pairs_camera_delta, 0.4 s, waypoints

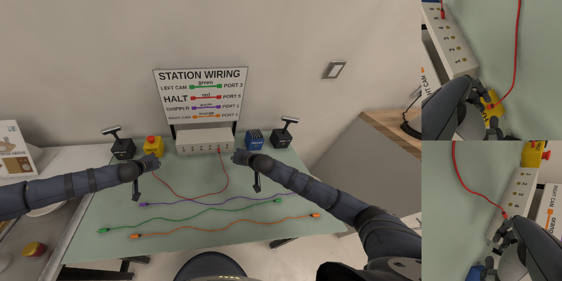R 170 93 728, 38 0 93, -92 -9 38, 15, tips 18 26 106, 17 68 107, 6 43 74, -10 41 67, -21 39 60. L -318 122 700, -59 7 80, -79 13 -60, 15, tips 17 -26 107, 17 -68 108, 6 -44 74, -10 -40 66, -21 -39 60. Base. Camera 662, 0 -70 -71

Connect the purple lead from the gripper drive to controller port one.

R: position x=+123 y=+50 z=-44 rotation rx=+3.1 ry=+15.8 rz=+23.6 grip=+1 thumb thumb_x=+0 thumb_y=+0 thumb_z=+0 index index_x=+0 index_y=+0 index_z=+0 middle middle_x=+0 middle_y=+1 middle_z=+0 little little_x=+0 little_y=+0 little_z=+0 | L: position x=+7 y=+51 z=-47 rotation rx=+6.6 ry=-14.2 rz=-23.2 grip=+1 thumb thumb_x=+1 thumb_y=+1 thumb_z=+0 index index_x=+0 index_y=+0 index_z=+0 middle middle_x=+0 middle_y=+0 middle_z=-1 ring ring_x=+0 ring_y=+0 ring_z=+0 little little_x=+0 little_y=+0 little_z=+0 | base forward=+0 left=+0 turn_left=+0.0
